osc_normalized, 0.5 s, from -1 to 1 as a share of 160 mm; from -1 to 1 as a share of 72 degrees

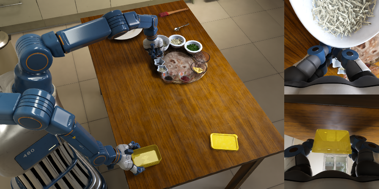R 465 272 785, 34 63 -69, -88 47 0, 70, tips 0 -46 116, 15 46 117, -15 47 118. L 85 790 799, 13 11 -98, 75 64 17, 0, tips 0 8 115, 16 -6 119, -16 -6 119. Camera 814 -62 1851, -43 44 -79, 71 70 1

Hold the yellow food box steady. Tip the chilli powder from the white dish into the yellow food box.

[0.000, 0.000, 0.000, 0.000, 0.000, 0.000, 0.04, 0.000, 0.009, -0.004, 0.000, 0.000, 0.000, 0.000, 0.000, 0.000, 0.023, -0.056, 0.210, 0.000, 0.000, 0.000, 1.00, 0.000, 0.000, 0.000, -0.005, 0.007, 0.000, 0.000, 0.000, 0.000]
